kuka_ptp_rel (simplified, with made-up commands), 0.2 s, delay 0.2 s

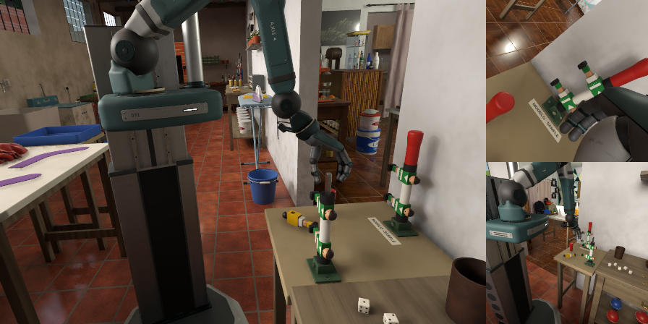R joints -62 48 121 -29 -17, 291 441 168, 19 -3 -98, 25 97 2, 48, tips 15 15 124, 21 78 125, 4 79 125. Torso joints 772. Base. Camera 856 -29 467, -88 34 -33, 37 93 -4

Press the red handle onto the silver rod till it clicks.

PTP_REL {A1 -3.31, A2 2.53, A3 -3.04, A4 0.47, A5 -2.60}
GRIP(48.4)
